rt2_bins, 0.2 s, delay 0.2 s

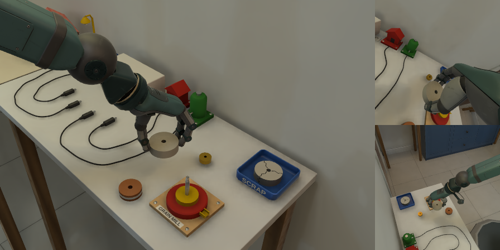R 613 85 100, 0 0 -100, 99 13 0, 51, tips 15 13 125, 24 79 126, 6 80 126. Base. Camera 510 -467 577, 21 76 -61, 97 -25 2

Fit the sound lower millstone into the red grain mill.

0 135 105 128 129 128 117 158 129 136 126 128 124 128 128 124 127 128 128 128
